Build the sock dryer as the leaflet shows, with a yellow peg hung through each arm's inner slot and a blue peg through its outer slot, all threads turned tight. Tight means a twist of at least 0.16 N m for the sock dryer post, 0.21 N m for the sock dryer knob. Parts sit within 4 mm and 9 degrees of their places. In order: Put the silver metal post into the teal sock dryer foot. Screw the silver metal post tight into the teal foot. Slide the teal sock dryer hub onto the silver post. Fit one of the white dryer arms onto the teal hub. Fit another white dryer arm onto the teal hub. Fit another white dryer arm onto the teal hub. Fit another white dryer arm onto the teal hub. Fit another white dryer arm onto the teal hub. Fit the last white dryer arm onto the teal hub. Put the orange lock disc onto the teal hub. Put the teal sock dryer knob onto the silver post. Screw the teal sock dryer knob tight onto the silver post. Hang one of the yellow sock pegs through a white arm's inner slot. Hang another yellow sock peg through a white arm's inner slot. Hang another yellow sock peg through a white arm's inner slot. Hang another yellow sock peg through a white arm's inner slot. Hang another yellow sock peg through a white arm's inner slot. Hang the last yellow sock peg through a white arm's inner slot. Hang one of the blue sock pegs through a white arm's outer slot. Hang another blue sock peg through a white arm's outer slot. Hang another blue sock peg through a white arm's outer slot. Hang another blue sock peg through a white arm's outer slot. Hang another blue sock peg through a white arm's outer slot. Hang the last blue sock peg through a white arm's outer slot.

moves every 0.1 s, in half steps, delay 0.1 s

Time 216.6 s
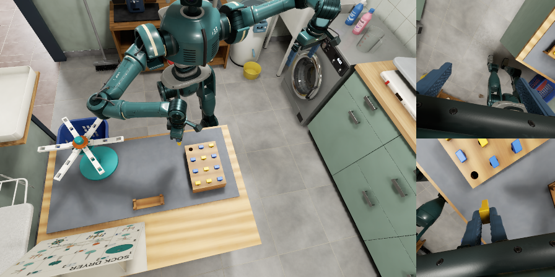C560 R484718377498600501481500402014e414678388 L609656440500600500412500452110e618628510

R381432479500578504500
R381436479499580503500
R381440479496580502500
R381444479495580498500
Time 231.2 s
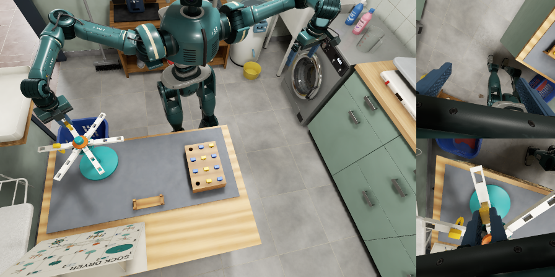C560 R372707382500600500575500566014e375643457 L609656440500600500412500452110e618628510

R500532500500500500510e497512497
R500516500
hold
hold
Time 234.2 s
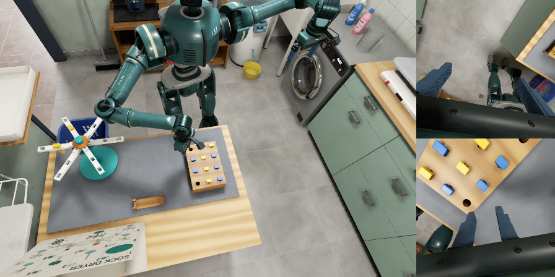C560 R498734369503600500471501404033e423684385 L609656440500600500412500452110e618628510

R574534500499438503500
R544524497500460500500
R518514497500482500500
R506504498
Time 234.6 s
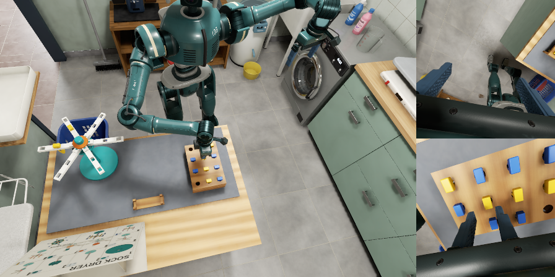C560 R515741370500600500520501402033e441687382 L609656440500600500412500452110e618628510

hold
hold
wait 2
R498500501
hold
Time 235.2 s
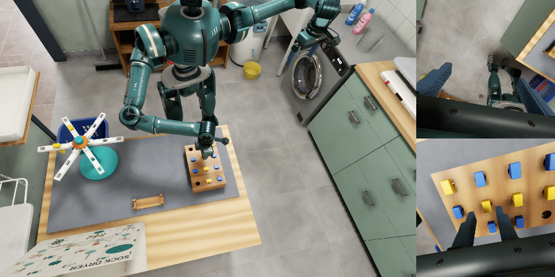C560 R516742369500600500522500402033e441687382 L609656440500600500412500452110e618628510

hold
hold
R499512498
R500522496
R501530497
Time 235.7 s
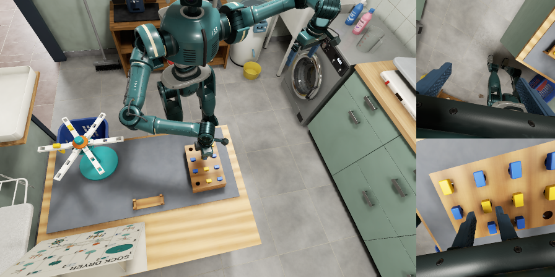C560 R515744369500600500522500402033e441688382 L609656440500600500412500452110e618628510

R501534497
R501530497
R500520500
R500510500
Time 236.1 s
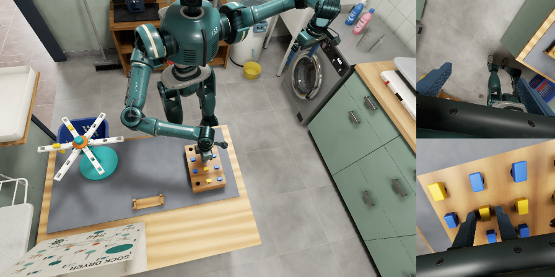C560 R516750369500600500522500402033e442691383 L609656440500600500412500452110e618628510

R500506500
hold
hold
R500500500500502500466
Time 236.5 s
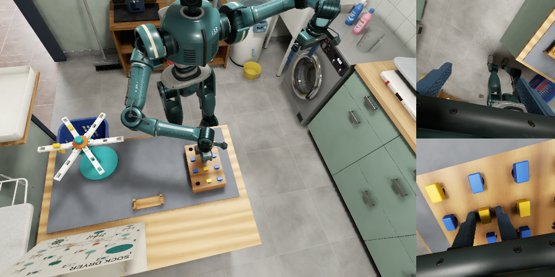C560 R516751369500600500522500402033e442691383 L609656440500600500412500452110e618628510

hold
hold
hold
hold
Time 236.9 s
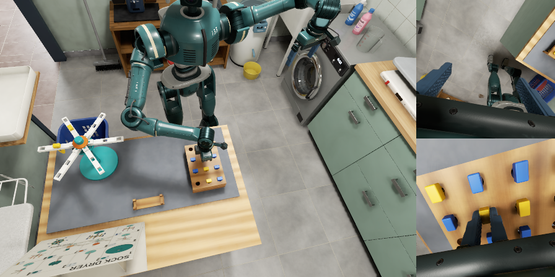C560 R516751369500600500521500402015e442691383 L609656440500600500412500452110e618628510

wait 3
R500470500
R500440500
R496418500
R487408499500504500500
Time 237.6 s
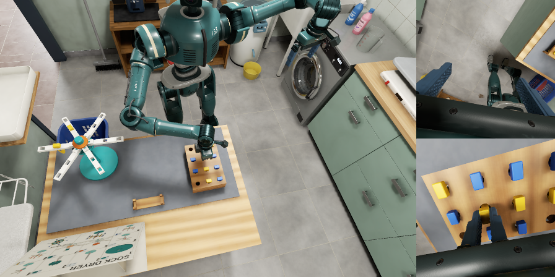C560 R516745369500600500521500402014e441689382 L609656440500600500412500452110e618628510

R463410493501516502500
R435418490502530504500
R405426484502542506500
R386434479504548509500e414452516
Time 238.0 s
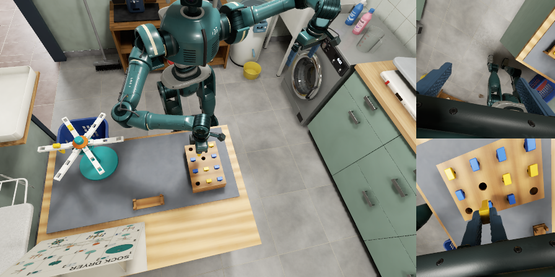C560 R508725367499600500509500400014e435680381 L609656440500600500412500452110e618628510

R377442479502552510500e410446523
R373446478500556511500
R372450476500556506500
R374454476496556502500
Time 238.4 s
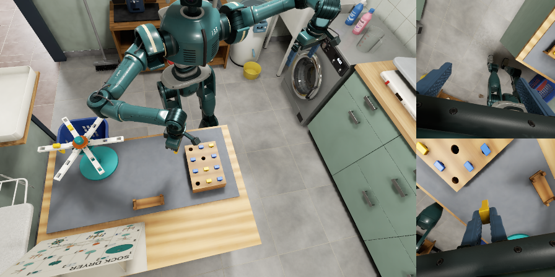C560 R481712362493600503469500405014e415671386 L609656440500600500412500452110e618628510

R374458476494556500500
R376460477494556500500
R375462475493556499500
R375466475492556497500
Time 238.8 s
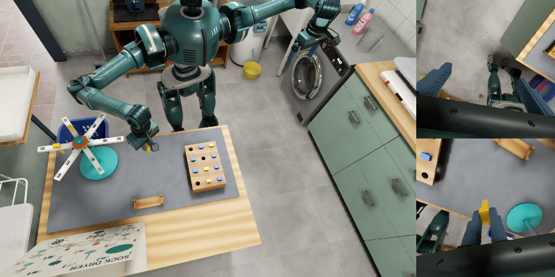C560 R453702357494600502432497427014e397666398 L609656440500600500412500452110e618628510

R375468475493556499500
R375472475493554499500
R375476475493554499500
R375482475495556498500
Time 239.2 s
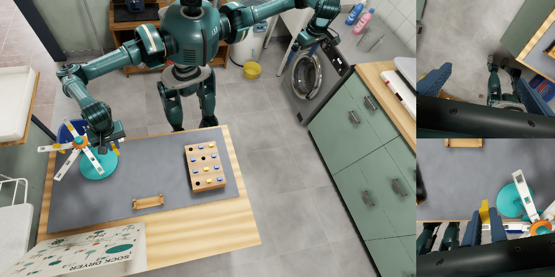C560 R425695351497600498408496462014e386664411 L609656440500600500412500452110e618628510

R376488477498556496500
R379496478500554496500
R388504479501550497500
R404512481503544497500
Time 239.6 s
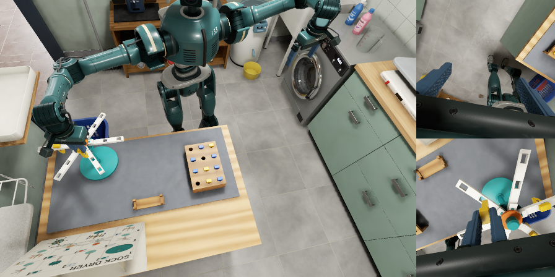C560 R397692345499600498400499505014e383663416 L609656440500600500412500452110e618628510

R429522485504532498500
R455526490503520501500
R478516494501510502500
hold
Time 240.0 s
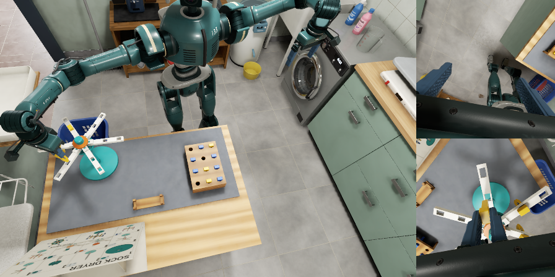C560 R380696342500600500405500530014e384663414 L609656440500600500412500452110e618628510

hold
hold
R502502499
hold
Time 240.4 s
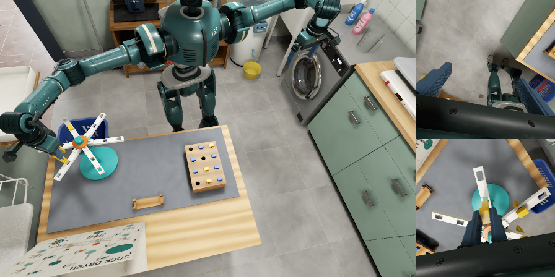C560 R379696342500600500405500532014e384663414 L609656440500600500412500452110e618628510

R500502500
R501506502
R502510504500502500500
R501512502
